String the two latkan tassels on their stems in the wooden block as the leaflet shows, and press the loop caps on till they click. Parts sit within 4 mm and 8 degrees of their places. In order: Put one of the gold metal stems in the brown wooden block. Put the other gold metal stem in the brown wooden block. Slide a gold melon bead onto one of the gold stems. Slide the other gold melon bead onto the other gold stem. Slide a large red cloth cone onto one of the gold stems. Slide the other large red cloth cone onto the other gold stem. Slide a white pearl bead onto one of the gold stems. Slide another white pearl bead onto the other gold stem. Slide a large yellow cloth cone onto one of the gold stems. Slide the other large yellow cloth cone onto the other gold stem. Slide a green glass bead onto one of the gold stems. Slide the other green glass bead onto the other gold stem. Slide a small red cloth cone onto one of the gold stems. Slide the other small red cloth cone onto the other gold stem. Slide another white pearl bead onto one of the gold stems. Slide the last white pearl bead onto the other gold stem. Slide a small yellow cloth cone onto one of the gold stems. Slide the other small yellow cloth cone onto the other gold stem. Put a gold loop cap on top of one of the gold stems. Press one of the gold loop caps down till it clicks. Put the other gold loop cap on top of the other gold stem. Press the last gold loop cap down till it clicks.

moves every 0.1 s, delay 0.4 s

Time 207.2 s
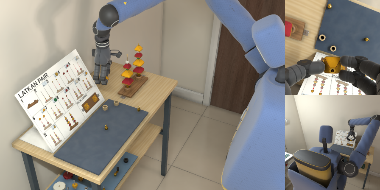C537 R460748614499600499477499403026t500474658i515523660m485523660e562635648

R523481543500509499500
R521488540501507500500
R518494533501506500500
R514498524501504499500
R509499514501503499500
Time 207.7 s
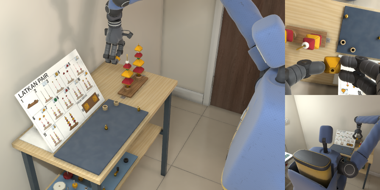C537 R472735637500600499462499408026t500474658i515523660m485523660e579630658

R504499504
R501499500
Re498499498
hold
hold
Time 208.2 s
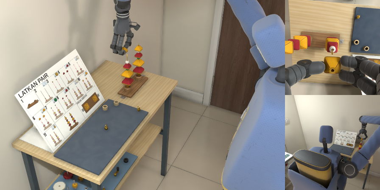C537 R479734651500600500455499411026t500474658i515523660m485523660e589630665

hold
hold
R500498498
hold
R500498498
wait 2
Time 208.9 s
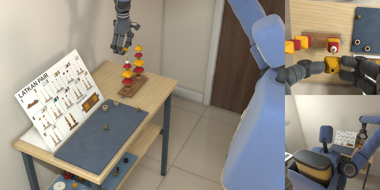C537 R480734651500600500454500411026t500474658i515523660m485523660e589629664

R505499496
R509500494
R511501493
R510503494500501500500
R506504496
R502504497
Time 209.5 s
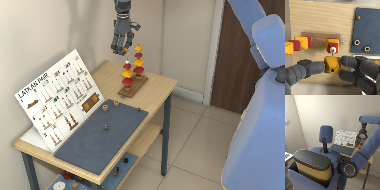C537 R481734650500600500454500411026t500474658i515523660m485523660e590629664

R500505498
R500507498
R501512499
R501516499t500503499m500496498
R501516499e496509505
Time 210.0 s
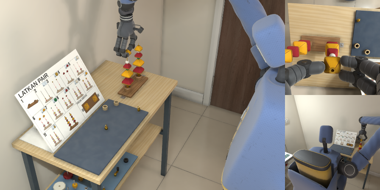C537 R484736649500600500454500411026t500474658i515523660m485523660e592630667

R500511498t500502500m500497499e497506503
Rt500501500i500499500m500499500
R501499499t500499499i500501500m500501500
Rt500498499i500503500m500503500
Rt500496500i500504500m500504500
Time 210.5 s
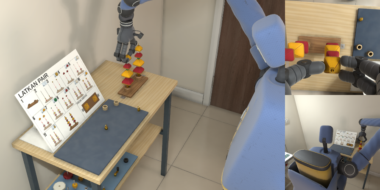C537 R484744649500600500454500411026t500474659i515523660m485523660e591634669

Ri500505500m500505500
hold
hold
hold
hold
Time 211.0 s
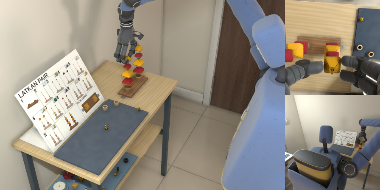C537 R484744649500600500454500411030t500472658i515525660m485525660e591634669

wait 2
R500494498
R501487498
R502476498
R504468496t500507500i500496500m500496500
R511469485t500508500i500495500m500490500e510486493
R515478473500501500500i500495500m500495500e510488494
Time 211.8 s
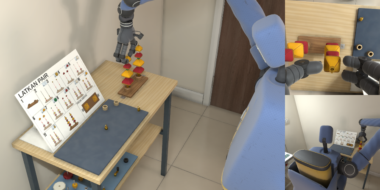C537 R484744649500600500454500411036t500470659i515529660m485529660e591634669

R506499465500502500500i500495500m500495500e496499496
R493519460500502500500i500495500m500497500e478509496
R485531458500502499500t500501500i500496500e468514495
R484531459500503499500t500498500i500499500m500499500e467515494
R485529460499503500500t500501499i500498499m500498499e469516494
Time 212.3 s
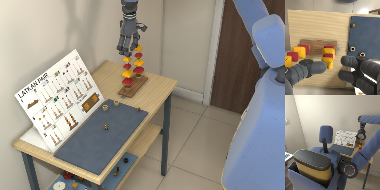C537 R488731641499600500453500412023t500477659i515524660m485522660e596627666

R486529459499503501500t500500499i500499500m500499500e469517493
R486529459499503501500t500502499i500498499m500498499e468517491
R485529459t500502500i500499500m500500501
R485530459500502501500m500499500
R485530459500503501500t500503499i500498499m500498499
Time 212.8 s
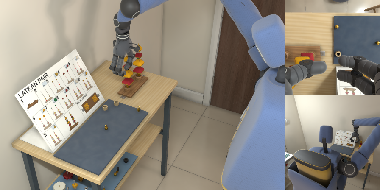C537 R480747620501600500448501414018t500478658i515519660m485519660e581632662

R485530459500503500500t500500501i500500501m500501500e466520484
R485530459499503500500e466519481
R486530460499503501500t500499501i500501501m500501501
R486529461500502501500
R487525465500502501500
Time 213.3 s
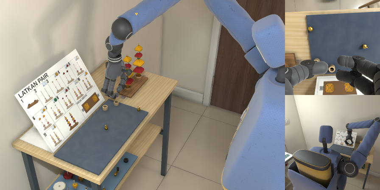C537 R472763599500600500444501417014t500481658i515518659m485517659e563641655

R489521470500502501500
R493514480e485512488
R496508487e491507492
R498503493e496505498
Re498504501
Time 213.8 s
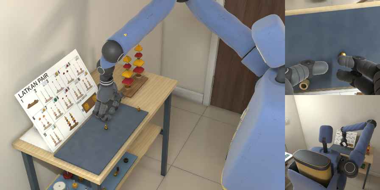C537 R464778581501600500441501419016t500480659i515518660m485518660e545651644

hold
hold
hold
hold
R501499500
